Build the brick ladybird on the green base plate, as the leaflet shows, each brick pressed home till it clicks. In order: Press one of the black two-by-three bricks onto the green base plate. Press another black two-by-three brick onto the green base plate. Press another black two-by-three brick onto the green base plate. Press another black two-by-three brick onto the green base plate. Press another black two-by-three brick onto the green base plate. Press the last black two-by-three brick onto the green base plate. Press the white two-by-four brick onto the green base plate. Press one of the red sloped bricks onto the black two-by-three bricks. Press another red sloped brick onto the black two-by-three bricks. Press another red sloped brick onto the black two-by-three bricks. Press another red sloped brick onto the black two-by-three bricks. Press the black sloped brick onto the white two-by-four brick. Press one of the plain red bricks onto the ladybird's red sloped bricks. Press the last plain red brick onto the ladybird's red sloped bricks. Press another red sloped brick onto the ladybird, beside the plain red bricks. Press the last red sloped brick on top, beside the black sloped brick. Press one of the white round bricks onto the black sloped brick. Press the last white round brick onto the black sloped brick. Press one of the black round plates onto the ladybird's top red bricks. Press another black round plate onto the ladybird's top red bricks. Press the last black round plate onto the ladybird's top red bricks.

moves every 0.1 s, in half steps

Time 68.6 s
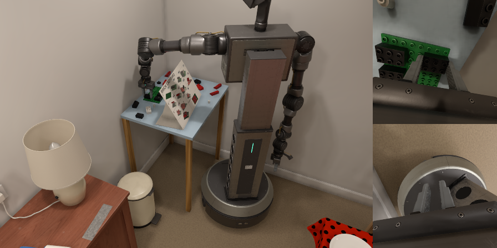C539 R656902611501599484462486408020e665772638 L428808702500600501406500534046e439693661

hold
hold
L502512499
L500502500499500498510
L500500500
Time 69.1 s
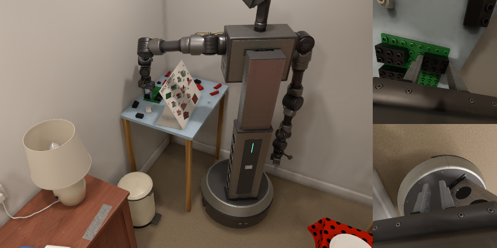C539 R656902611501599484462485408020e665772638 L428808702500600501406500534047e439693661

hold
hold
L502494499
L502478499
L498464494
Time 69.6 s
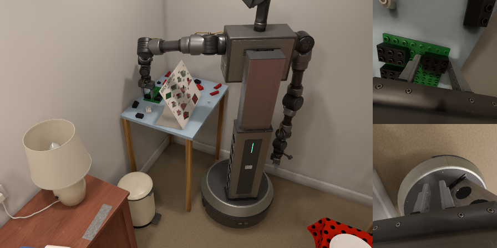C539 R656902611501599484462485408020e665772638 L428807702500600500406500534056e439692660

L497464466
L493474430500498500505
L490486396
L487492380500498500500
L486496370500498500500
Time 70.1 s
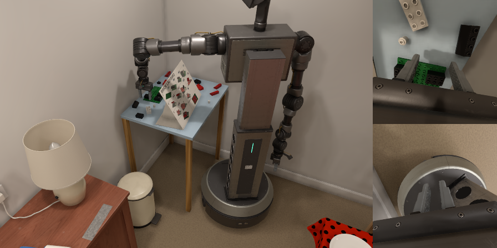C539 R656902611501599484462485408020e665772638 L426800683500600500406500533061e435685642

L487496371499496498500
L486494370e504468415
Re500500500 L487494377500498500500e509470418
L488496394500498500500
L493496421500498500500
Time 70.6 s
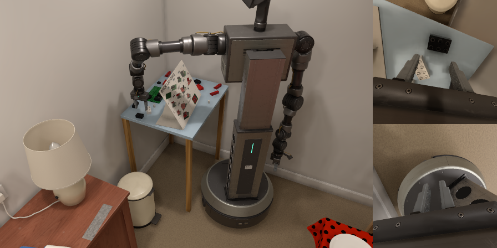C539 R656902611501599484462485408020e665772639 L423799652500600500405500531061e437677621

L496498456
hold
L500500500
hold
hold
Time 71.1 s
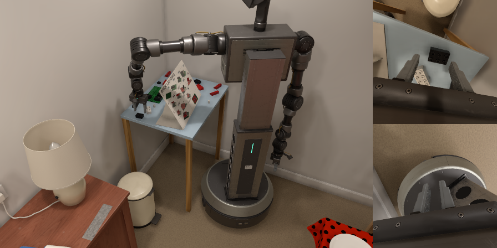C539 R656902611501599484462485408020e665772638 L422799646500600500405500530061e437675618

L491516505
L483532511500502500500
L488540510
L495536504
L500530500
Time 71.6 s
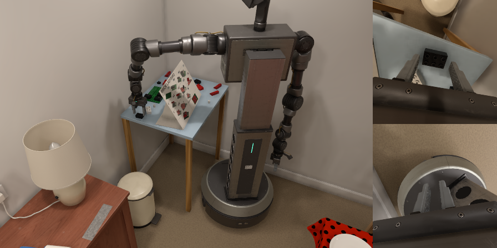C539 R656901611501599484462485409020e665772638 L420806648500600500405501531061e436680626

L502524499500500500475
L502514499
hold
hold
hold
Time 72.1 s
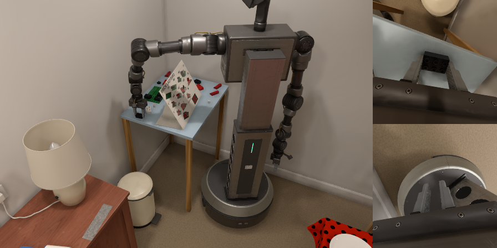C539 R656902611501599484462485408020e665772638 L420809648501600500405501531046e436682629

hold
L500498500
L500486500
L501470504e502480480
Re500500500 L504456523e503476479
L510454549500502500500
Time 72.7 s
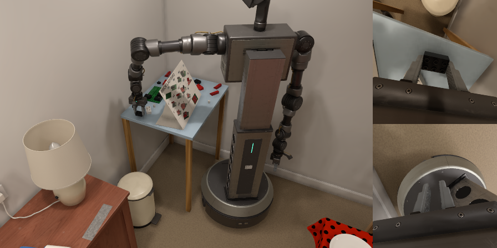C539 R656902611501599484462485409020e664772638 L420805648500600500405500531046e436678626

L517468585
L522486615
L524500627
L524502630498502501500
L524502630
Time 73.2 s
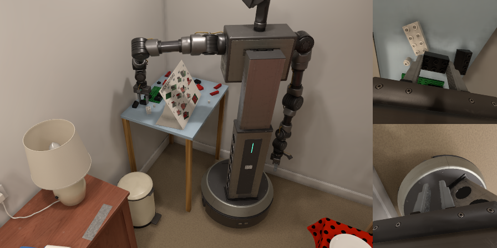C539 R656901611501599484462485408020e665772638 L425800677500600500405500532046e435683638

L525500631500502500500
L524498627500502500500
L524500624e519526599
L520502607501502502500
L514500581
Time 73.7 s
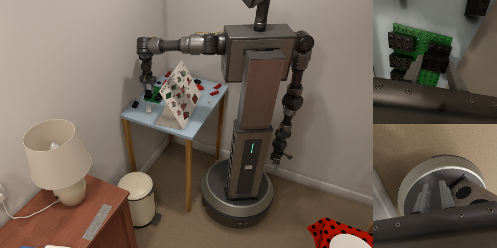C539 R656902611501599484462485408020e665772638 L431800706501600499406501534046e439691662

L508500540
hold
hold
hold
hold
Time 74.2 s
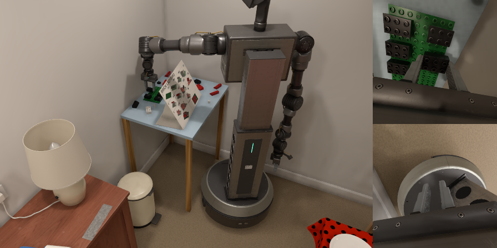C539 R656902611501599484462486408020e665772638 L432800713500600500406500534046e440693666

L501516502
L503530500499500498500
L502530499
L500518500
L500508500
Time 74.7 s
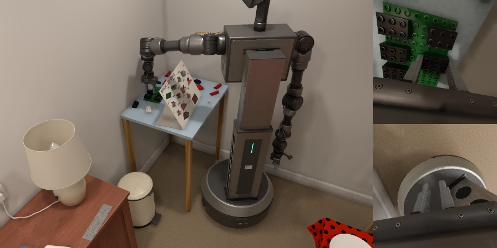C539 R656902611501599484462485408020e665772638 L432805714501600499406501534046e442696668

L500502500
L500500500
hold
hold
hold
L501500502498500501500
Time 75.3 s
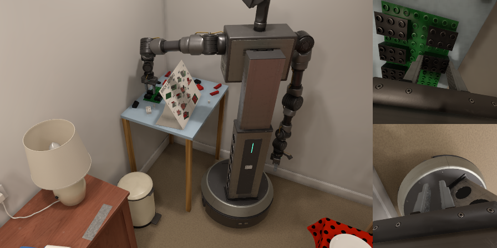C539 R656902611501599484462485408020e665772638 L432806714500600499406501534046e442696669

L500502503
L500504503
L500504500
L500504500
L500506500
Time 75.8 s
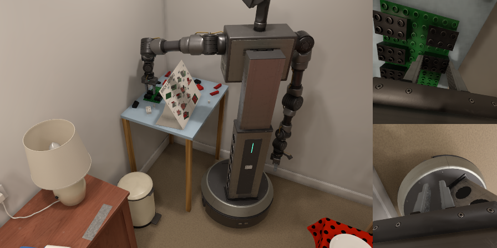C539 R656902611501599484462485408020e665772638 L432807714500600499406500534046e442697670

L500510500
L500516500
L500522500
L500528500
L500524500
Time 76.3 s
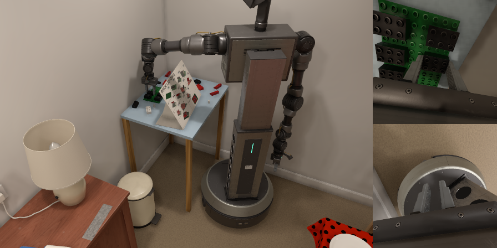C539 R656902611501599484462486408020e665772638 L432808714500600499406500534046e443698670

hold
L500524500498500501500
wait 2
L500512500
L500502500498500501510
L500500500
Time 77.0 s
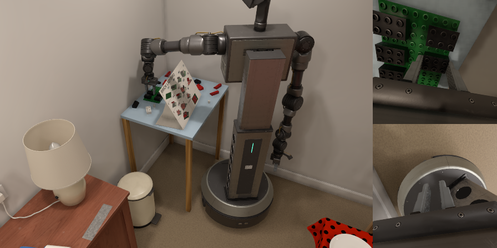C539 R656902611501599484462486408020e665772638 L432808714500600499406500534050e442697670

hold
hold
L502494499
L502480499
L503464503
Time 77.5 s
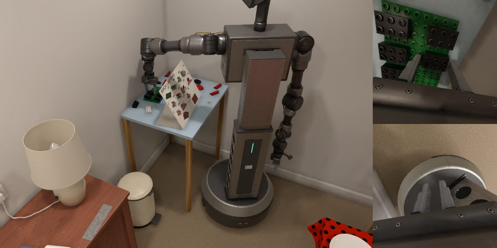C539 R656902611501599484462485408020e665772638 L433806714500600499406500534056e442696669

L519464526500504500500
L543474553500508500505
L565488579500512500500e526502567
L573496595500512500500
L576498601500514500500
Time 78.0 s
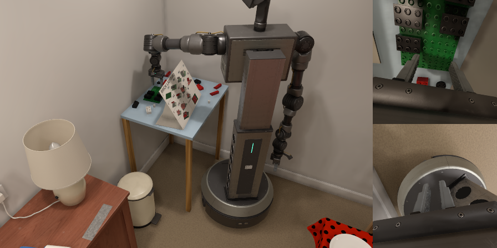C539 R656902611501599484462485409020e665772638 L446801731500600499409500542061e446695680

L579498598500514500500
L581498594500514500500
L584496592500514500500
L595496577500516500500
L609496557500516500500
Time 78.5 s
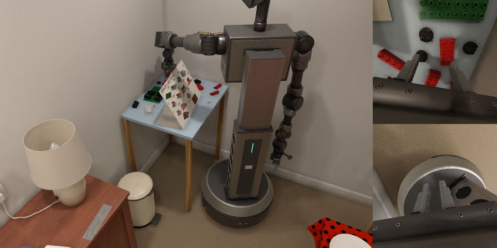C539 R656902611501599484462485408020e665772638 L468800753500600499416501554061e461699701

L618498531500516500500e543500545
L622498514502514499500
L623498503502514499500
L626496500500514500500
L626496500500516500500
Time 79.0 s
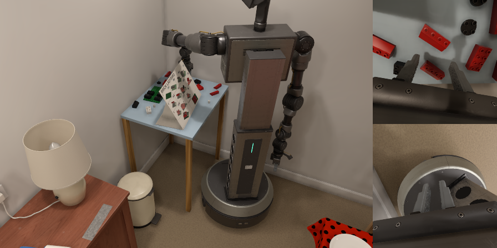C539 R656902611501599484462485408020e666772639 L500800756500600499423500564061e472700710

L625498501500514500500e557508538
L602500500500512500500e551506532
L575498499500508500500e541502526
L541498499
L516500500500502500500
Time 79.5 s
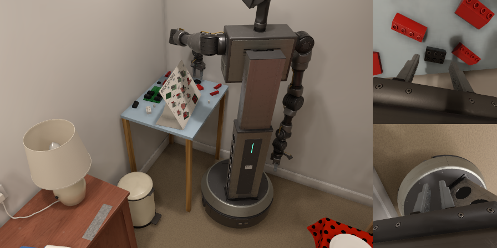C539 R656902611501599484462485408020e666773639 L520799756499600500428500570061e483701718

hold
hold
hold
L498530501500498497500
L498556501499496498500
L498556501500496500500
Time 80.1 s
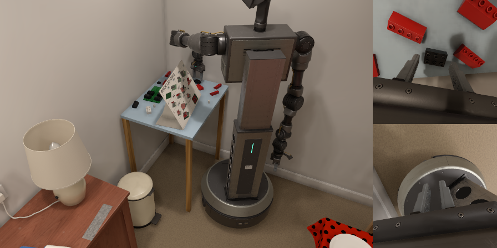C539 R656902611501599484462486408020e666773639 L520803756500600500428501570061e485705718

L500536503501498502475
L500516500
hold
hold
hold
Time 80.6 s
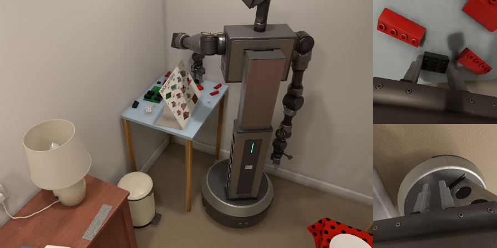C539 R656902611501599484462485408020e666773639 L520810757500600500427500569046e486708718

L500500500
L500498500
L500484500
L496470501
L474458501500498500500
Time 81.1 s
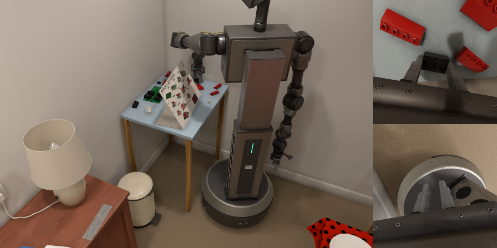C539 R656902611501599484462485408020e666773639 L519807757500600500427500569046e485706718

L446454499499494498500
L408468497499488498500
L380488498500486500500e439480463
L364500498500484500500e443482462
Re497498497 L365500499500484500500
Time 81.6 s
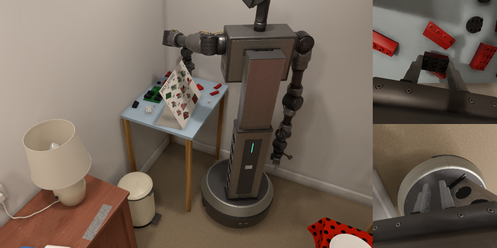C539 R656902611501599484462486408020e665772638 L495800756500600499421500561046e472700710

L366500497500482500500
L369500488501484502500
L375500467501484502500
L381500444500482500500
L390500423500482500500
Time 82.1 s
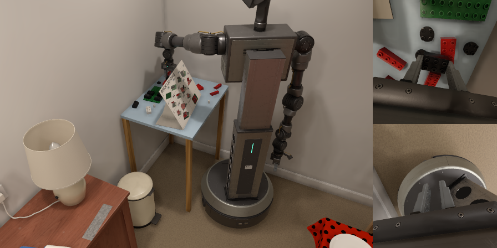C539 R656902611501599484462485408020e665772638 L463800750500600500413500548046e459699699

L398500411500484500500
L411500408500484500500e444482422
L418500410500484500500
L435500427500488500500
L453500448500492500500
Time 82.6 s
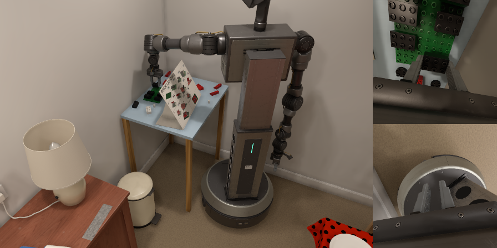C539 R656902611501599484462485408020e665772638 L440801728500600500407500536046e446695679

L476500475
L491500492
hold
hold
hold
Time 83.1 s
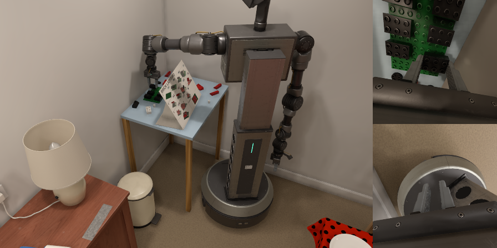C539 R656902611501599484462485408020e665772638 L436801725500600500406500535046e444695676

L501516502498500501500
L501530502
L503530503
L500518503
hold
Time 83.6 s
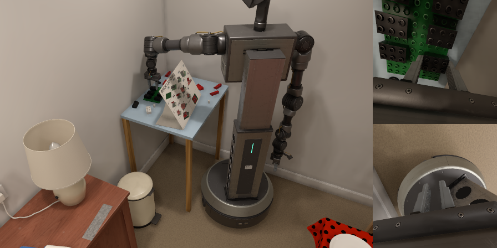C539 R656902611501599484462485408020e665772638 L436805725500600499406500535046e446698679

L502502499
hold
L500500500
hold
hold
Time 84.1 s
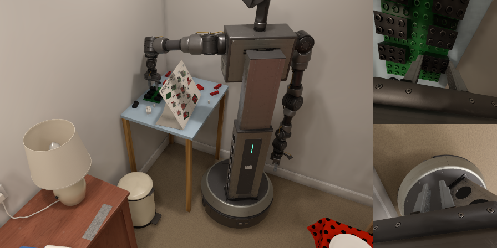C539 R656902611501599484462485408020e665772638 L436806725500600499406500535046e446698679

hold
L500500500498500501500
L500502500
L500504500
L500504500
L502504499
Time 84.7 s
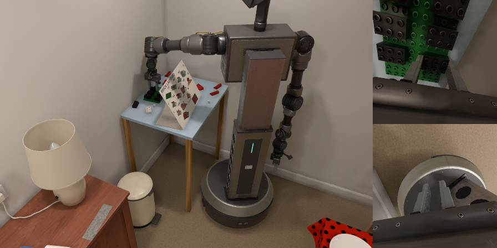C539 R656902611501599484462485408020e665772638 L436807725499600498406500535046e447699679

L500506500
L500510500
L500516500
L500522500
L500528500499500498500
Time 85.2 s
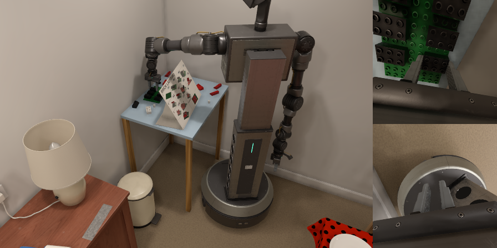C539 R656902611501599484462486408020e665772638 L436808725499600499406499534046e447700680

L500526500
hold
hold
L500512500
L499502498497500500510
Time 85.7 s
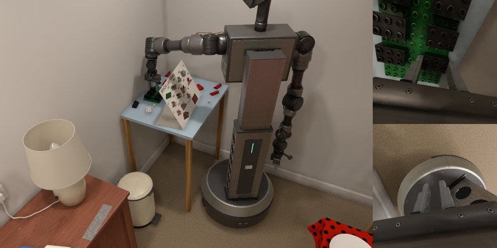C539 R656902611501599484462485408020e664772638 L436808725499600499406500534046e447700680

L500500500
hold
hold
L500494497
L499480498500500500500
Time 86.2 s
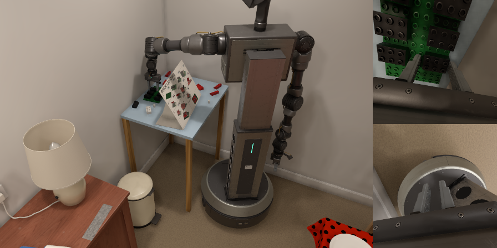C539 R656902611501599484462486408020e665772638 L437808725499600498406500534056e447700680

L499464496500502500500
L500464469500516500500
L501474436500532500521
L496486403502546499500
L495494389502554499500
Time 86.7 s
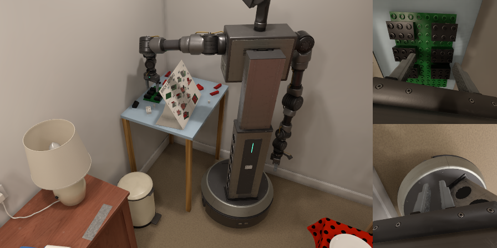C539 R656902611501599484462485408020e665772638 L436801711499600499417500556077e441693667

L495496380500558497500
L498496384500558497500
L498496384500556500500
L498496381500558500500
L497494382500558497500
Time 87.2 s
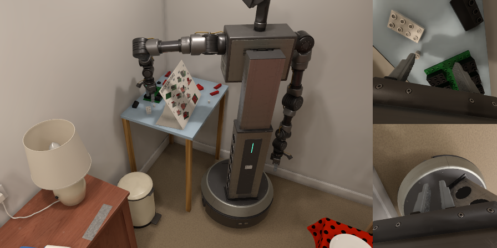C539 R656902611501599484462485408020e665772638 L435800681499600500456500590077e435685642

L495496386500556497500
L496498403500548500500e504472431
Re505502503 L499498428500536500500e504482446
L502498462499520498500e502492469
L500498487
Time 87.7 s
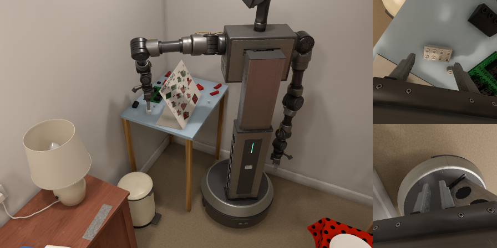C539 R656902611501599484462485408020e666772638 L435799662500600500487500599077e436679626

L500500500500502500500
hold
hold
L495516504500490500500
L489532509500484500500
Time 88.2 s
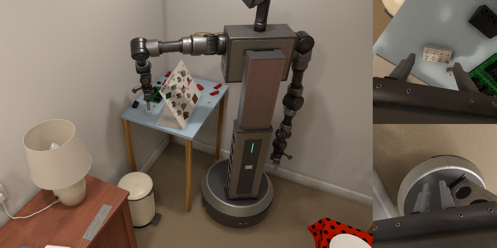C539 R656902611501599484462486408020e666772639 L434801662500600500483500599077e436679627

L491540508500486500500
L495538504
L500530500
L502522499500500500475
L502514499
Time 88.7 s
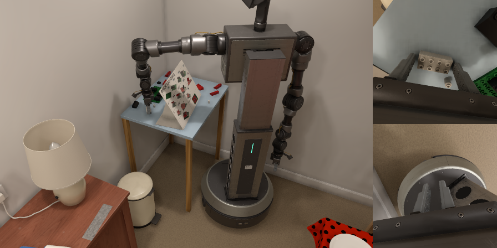C539 R656902611501599484462485408020e666772639 L433809663500600500479500598077e435684634

hold
hold
hold
hold
L502496499
L500484500
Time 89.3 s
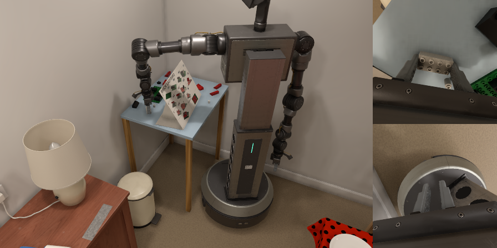C539 R656902611501599484462485408020e666772639 L433809663500600500479500598062e435684635

L501470504
L505458525500490500500
L514454551500478500500
L522468587500462500500
L528488616500452500500
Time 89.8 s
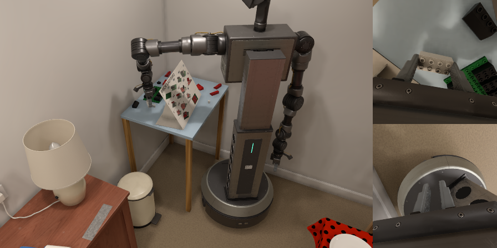C539 R656902611501599484462486408020e666772639 L435800673500600500465500593062e435682634

L530500630498446501500
L531502632498444501500
L531500629500442500500e516524608
L533500627500442500500
L531498629501444502500
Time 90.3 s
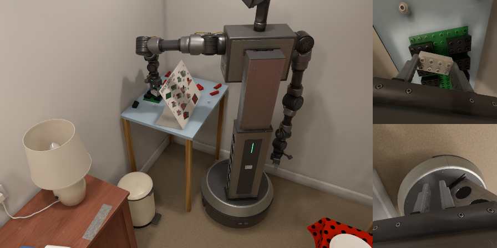C539 R656902611501599484462486408020e665772638 L442800703500600499428500569062e438690661

L531500626501446502500
L524502605500454500500
L521502580500466500500
L512502542500480500500
hold
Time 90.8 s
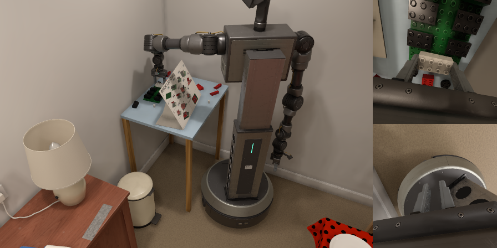C539 R656902611501599484462485409020e665772638 L449801729500600499407500536062e447695681

hold
L499498498
hold
L498508501
L497524497
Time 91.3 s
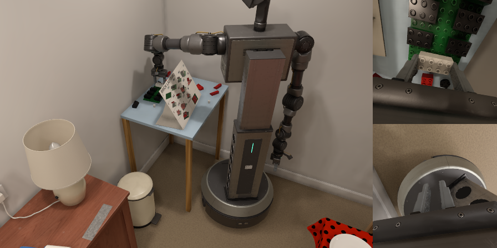C539 R656902611501599484462485408020e665772638 L449801730500600499406500534062e447696681

L496530495
L497524497
L499514498
hold
hold
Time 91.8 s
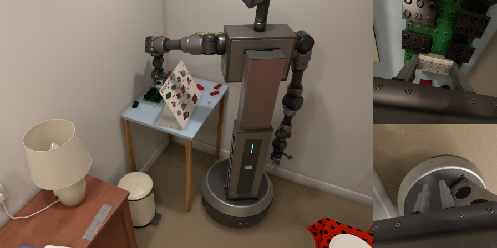C539 R656902611501599484462485408020e665772638 L448806729500600499406500534062e448699682

L502500499
hold
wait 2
L500504500
L500506500
L500508500
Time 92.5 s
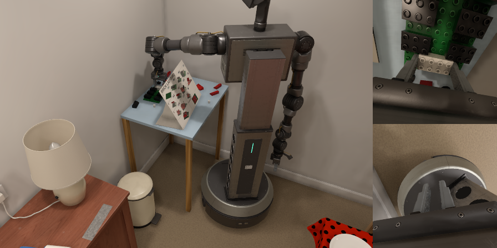C539 R656902611501599484462485408020e665772638 L448807729500600499406500534062e448699682

L500508500
L500512500
L500520500
L500530500
L500538500
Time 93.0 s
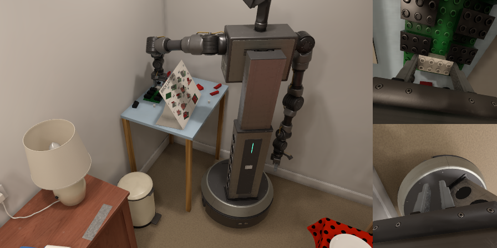C539 R656902611501599484462486408020e665772638 L448808729500600500406500534062e449700682

L500534500
hold
hold
L501518502
L501504502500502500510e497492500
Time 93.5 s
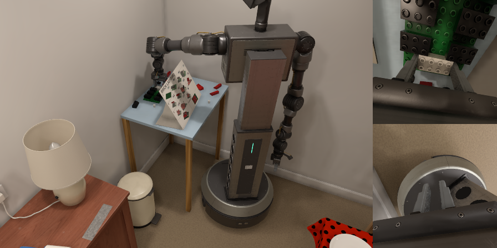C539 R656902611501599484462486408020e665772638 L448808729500600500406500534062e449700682

L501500502
L502500499500500500500
hold
L500494497
L500478500
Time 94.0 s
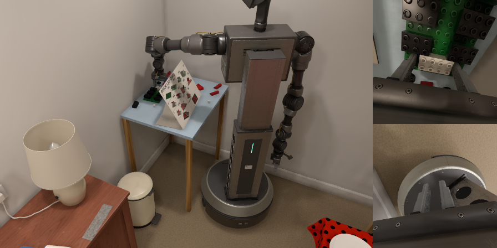C539 R656902611501599484462485408020e666772639 L449807729500600500406500535072e448699682

L501464507500504500500
L509464535494528502500
L516474565489556509505
L525484600485582516500
L529490620484598521500
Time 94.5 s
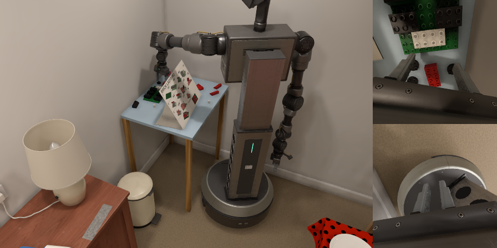C539 R656902611501599484462486408020e666772639 L452801744491599494430498571077e455696694

L531492632488604526500e618498626
L530492630494604526500e614498603
L529490633499604527500
L528492631504602526500
L525494613507586523500e556520531
